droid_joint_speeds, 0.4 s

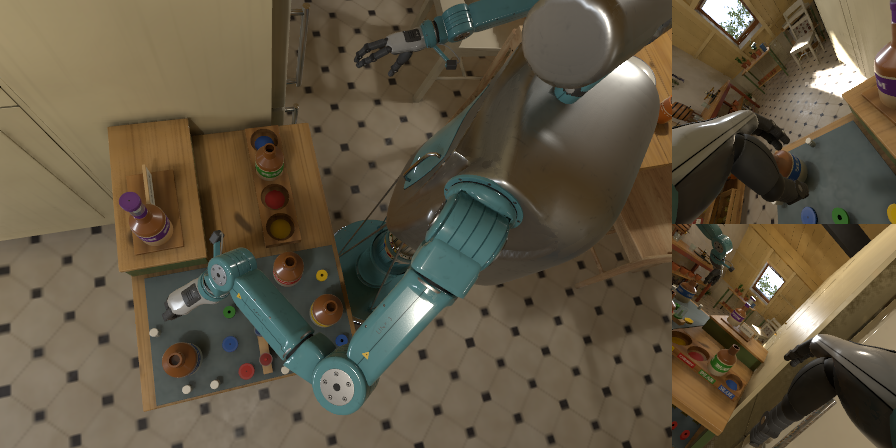R joints -2 71 -36 125 35 -7 16, 354 -201 311, 33 34 -88, 62 63 48, 96, tips 15 -12 123, 21 106 124, 4 106 125. L joints -4 58 -11 100 18 -75 85, 372 533 229, 0 0 -100, -46 -89 0, 62, tips 15 -8 124, 24 -85 126, 7 -85 125. Torso joints 527. Base. Camera 165 535 1194, 4 -33 -94, -83 -54 15

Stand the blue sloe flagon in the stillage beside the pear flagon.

[0.00, 0.00, 0.00, 0.00, 0.00, 0.00, 0.00, 0.00, 0.000, 0.000, 0.000, 0.000, 0.000, 0.000, 0.000, 0.000, 0.000, -0.03, 0.03, 0.22, -0.65, 0.15, 0.28, -0.05, 0.36, 0.000, 0.000, 0.000, 0.000, 0.000, 0.000, 0.000, 0.000, 0.000, 0.000, 0.000, 0.000, 0.000]
